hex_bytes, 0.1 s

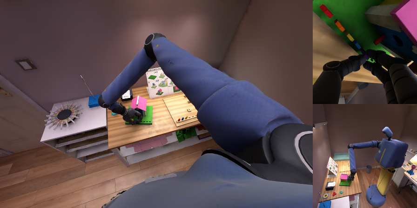R -152 839 519, 43 89 19, 56 -42 72, 0, tips 0 -8 176, 15 11 178, -15 6 176. Base. Head -22 50. Camera 910, 0 77 64, 100 0 0

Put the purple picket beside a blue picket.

8167EE7F87A57B07FFFFF8008008008008008008008008008007FE7FD800800
